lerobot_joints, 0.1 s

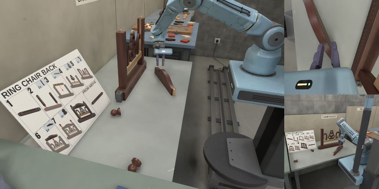R joints -13 62 -41 94 -90 -87 -142, 574 -28 112, -13 48 -87, 95 32 3, 20. Torso joints 516. Base. Camera 386 1045 573, 22 -82 -53, -96 -27 1
{"j1.pos": -13.0, "j2.pos": 62.2, "j3.pos": -40.8, "j4.pos": 94.4, "j5.pos": -89.5, "j6.pos": -87.5, "j7.pos": -142.2, "grip.pos": 28, "t1.pos": 515.7, "forward.pos": 0.0, "left.pos": 0.0, "turn_left.pos": 0.0}

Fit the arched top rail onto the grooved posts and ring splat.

{"j1.pos": -12.0, "j2.pos": 65.1, "j3.pos": -39.3, "j4.pos": 90.7, "j5.pos": -91.8, "j6.pos": -93.9, "j7.pos": -144.8, "grip.pos": 28, "t1.pos": 516.3, "forward.pos": 0.0, "left.pos": 0.0, "turn_left.pos": 0.0}
